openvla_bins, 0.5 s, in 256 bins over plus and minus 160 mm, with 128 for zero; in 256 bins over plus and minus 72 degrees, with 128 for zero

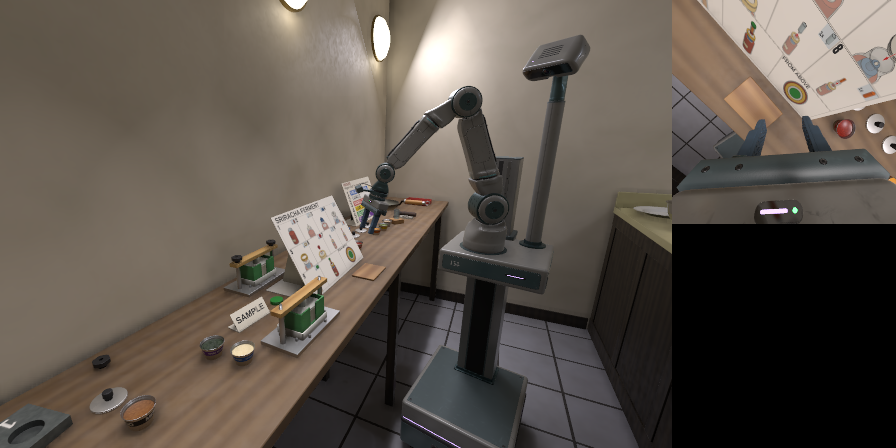R 122 15 1238, -28 92 29, -44 -38 81, 51. Base. Camera 516, -1 -96 -27

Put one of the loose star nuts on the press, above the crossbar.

128 128 128 128 128 128 119 93 128 127
